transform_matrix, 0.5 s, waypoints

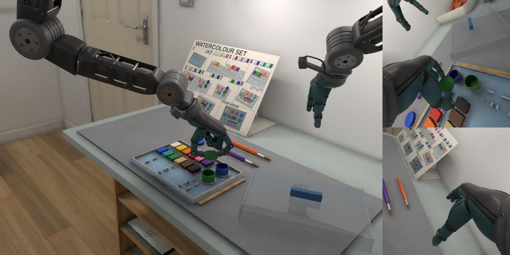R 286 -309 179, -1 0 -100, 99 14 -1, 96, tips 15 -12 123, 21 106 124, 4 106 125, -13 107 122. L 176 -57 57, 0 1 -100, -43 90 1, 21, tips 17 -22 107, 18 -72 107, 6 -44 63, -10 -42 56. Base. Camera -618 -257 507, 87 28 -41, 32 -95 3
right matrix: -0.137 0.991 -0.006 0.286 0.991 0.137 -0.002 -0.309 -0.002 -0.007 -1.000 0.179; gripper: 0.096; thumb: 0.015 -0.012 0.123; index: 0.021 0.106 0.124; middle: 0.004 0.106 0.125; ring: -0.013 0.107 0.122
left matrix: -0.903 -0.429 0.000 0.176 -0.429 0.903 0.008 -0.057 -0.003 0.007 -1.000 0.057; gripper: 0.021; thumb: 0.017 -0.022 0.107; index: 0.018 -0.072 0.107; middle: 0.006 -0.044 0.063; ring: -0.010 -0.042 0.056
base: 0.000 0.000 0.000

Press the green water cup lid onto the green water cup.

right matrix: -0.137 0.991 -0.006 0.286 0.991 0.137 -0.003 -0.309 -0.002 -0.006 -1.000 0.180
left matrix: -0.959 -0.282 -0.003 0.123 -0.282 0.959 0.005 -0.069 0.001 0.006 -1.000 0.046; gripper: 0.007; thumb: 0.018 -0.037 0.101; index: 0.019 -0.057 0.101; ring: -0.010 -0.042 0.057
